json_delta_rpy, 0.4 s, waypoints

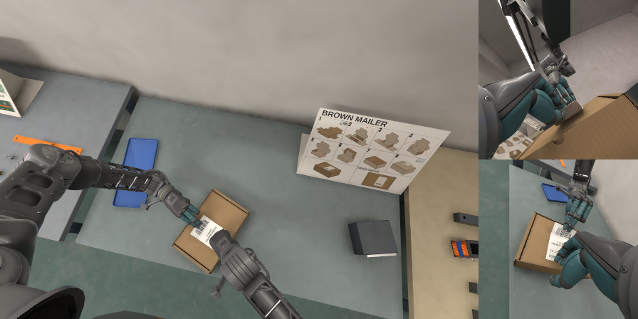R 192 66 899, -9 -19 -98, 42 88 -21, 31, tips 15 24 124, 21 69 125, 4 70 126, -13 70 122. L 228 187 898, -13 -84 -52, 13 51 -85, 0, tips 17 -35 124, 23 -46 124, 7 -45 124, -10 -43 56. Base. Head 26 69. Camera 210 24 1717, 33 16 -93, 44 -90 0

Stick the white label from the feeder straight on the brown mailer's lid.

{"right": {"position": {"x": 1.6, "y": 15.1, "z": -21.7}, "rotation": {"roll": 0.1, "pitch": 0.0, "yaw": 0.0}, "middle": {"middle_x": 0.0, "middle_y": 0.6, "middle_z": -0.1}}, "left": {"position": {"x": -0.5, "y": 0.5, "z": -0.1}, "thumb": {"thumb_x": 1.5, "thumb_y": -11.6, "thumb_z": -3.5}, "index": {"index_x": -2.0, "index_y": 6.0, "index_z": -2.8}, "middle": {"middle_x": -2.5, "middle_y": 5.9, "middle_z": -3.2}, "ring": {"ring_x": 0.0, "ring_y": -0.1, "ring_z": 0.0}}, "base": {"forward": 0.1, "left": -0.1, "turn_left": 0.0}}
